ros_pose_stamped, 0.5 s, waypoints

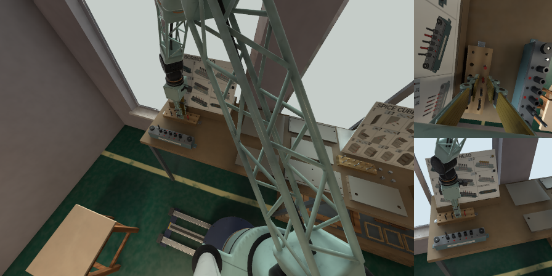R 604 598 71, -1 0 -100, -100 -1 1, 25. Base. Camera 47 234 781, 51 18 -84, 33 -94 0
pose: {position: {x: 0.6042, y: 0.5984, z: 0.0711}, orientation: {x: 0.712, y: -0.702, z: -0.001, w: 0.003}}
gripper: {position: 0.0246}
base: {forward: 0.0000, left: 0.0000, turn_left: 0.000}

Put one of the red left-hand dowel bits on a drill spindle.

pose: {position: {x: 0.6038, y: 0.5983, z: 0.0716}, orientation: {x: 0.712, y: -0.702, z: 0.000, w: -0.001}}
gripper: {position: 0.0000}
